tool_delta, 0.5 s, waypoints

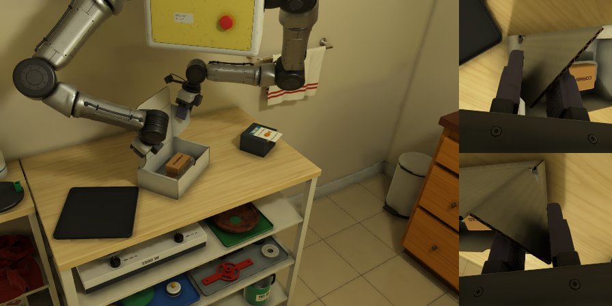R -134 731 1370, -27 96 -4, 33 13 93, 24. L -240 731 1121, -34 79 51, 52 -30 80, 25. Base. Camera 912, 3 55 84, 100 -5 0

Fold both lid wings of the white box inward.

R490457501511503526499 L493537511504510470499 B500500500
